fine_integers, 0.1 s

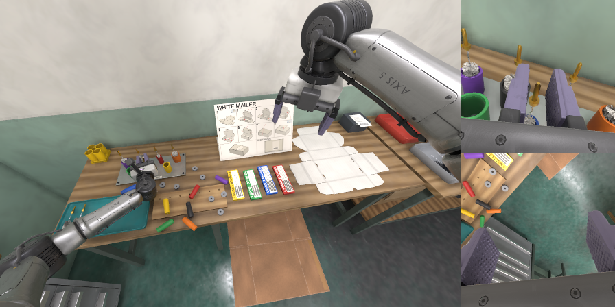R 582 19 491, 0 0 -100, 0 -100 0, 94. L 496 603 134, 66 75 0, 75 -66 0, 21. Camera 230 33 740, 59 27 -76, 42 -91 0
58215,1889,49126,-31407,-2,-6,9400,49650,60273,13429,-17189,-7829,-17129,2134

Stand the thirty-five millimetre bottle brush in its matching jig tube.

58198,1877,49119,-31407,3,-4,9400,48680,59273,14830,-17193,-7827,-17119,2134
